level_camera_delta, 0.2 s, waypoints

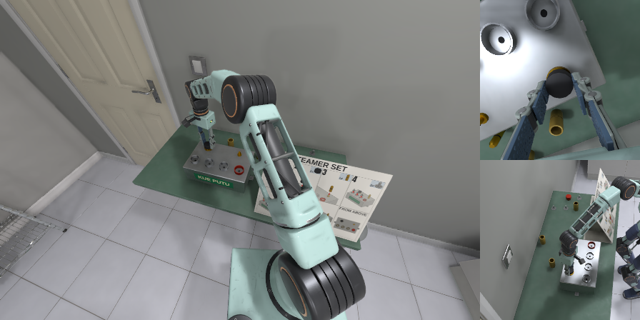R -164 568 594, 0 100 1, -87 0 50, 40. Camera 704, 0 76 65, 100 0 0

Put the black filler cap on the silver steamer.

R499499496500552500488
